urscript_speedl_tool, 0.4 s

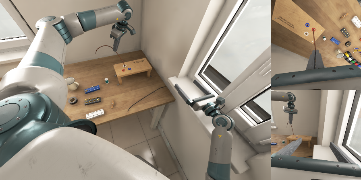R 303 491 430, -34 7 94, 94 8 33, 128. L -143 432 710, -34 93 16, -43 0 -90, 4. Camera 1490, 0 79 62, 100 0 0

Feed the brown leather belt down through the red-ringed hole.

speedl(in_tool([0.000, 0.000, 0.000, 0.00, 0.00, 0.00]), a=5) # right
rq_move(0) # right
speedl(in_tool([0.004, 0.002, 0.011, 0.01, -0.05, 0.02]), a=5) # left
rq_move(252) # left
